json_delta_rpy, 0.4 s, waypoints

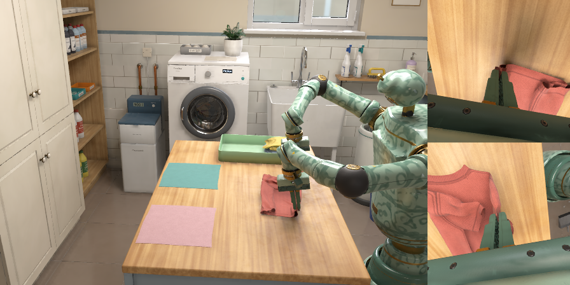R 455 -116 99, -18 1 -98, -98 8 18, 3. L 483 121 49, -20 1 -98, 97 -10 -20, 3. Base. Camera 708 1408 778, 6 -93 -36, -100 -7 1

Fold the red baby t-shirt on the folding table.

{"right": {"position": {"x": 49.6, "y": -3.9, "z": -8.5}, "rotation": {"roll": 0.5, "pitch": 3.7, "yaw": 0.1}, "grip": 0.02}, "left": {"position": {"x": 12.2, "y": -1.1, "z": -1.4}, "rotation": {"roll": 0.6, "pitch": 5.3, "yaw": 0.0}, "grip": 0.02}, "base": {"forward": -0.1, "left": 0.1, "turn_left": 0.0}}
